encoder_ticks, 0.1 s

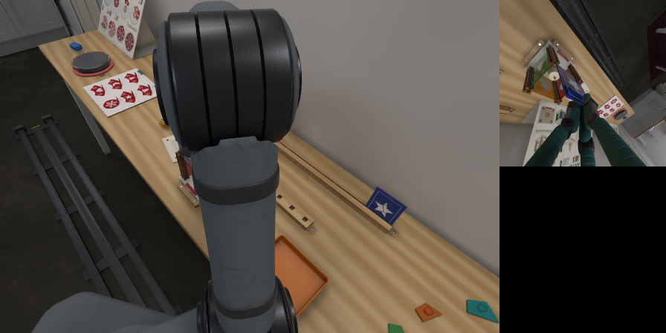R joints 52 -76 13 112 24 36 -65, 530 131 1023, 30 44 -85, -81 58 1, 7. Torso joints 730. Base. Camera 81 -139 1490, 64 14 -76, 24 -97 2
2645,1181,2198,3322,2321,2455,1309,7,730,0,0,2048

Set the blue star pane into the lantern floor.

2650,1175,2208,3327,2338,2441,1298,0,730,0,0,2048
